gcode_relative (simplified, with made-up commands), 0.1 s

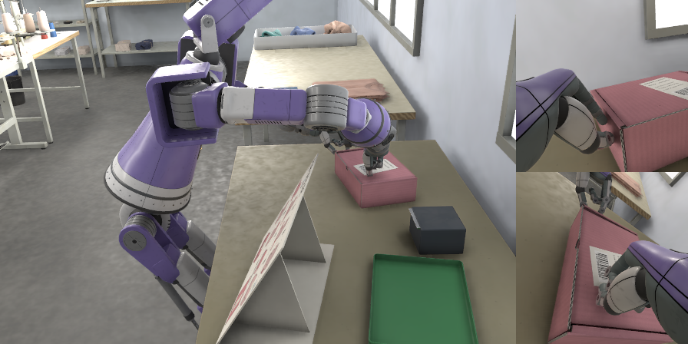R 532 42 878, 1 3 -100, 16 99 4, 0, tips 19 59 111, 21 42 63, 6 40 64, -10 38 59. L 482 263 867, 45 -46 -77, -89 -13 -44, 5, tips 15 -33 124, 15 -61 126, 6 -44 74, -10 -40 66. Base. Camera 246 -1370 1579, -3 90 -43, 100 1 -5

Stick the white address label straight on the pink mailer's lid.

T1 G91 G1 X-0.5 Y1.5 Z-0.3
T1 M100 (thumb) -0.3 1.6 -1.3
